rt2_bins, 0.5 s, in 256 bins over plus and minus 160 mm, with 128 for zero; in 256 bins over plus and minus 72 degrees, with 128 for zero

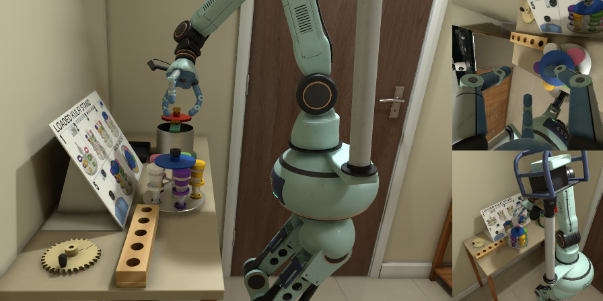R 384 81 1073, 10 69 -71, -31 -66 -68, 64, tips 0 -40 147, 35 20 147, -34 20 147. Base. Camera 349 1044 1292, -10 -94 -33, -99 9 7

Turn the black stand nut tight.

0 128 125 140 144 125 128 140 128 128 128 128 128 128 128 128 128 128 128 128
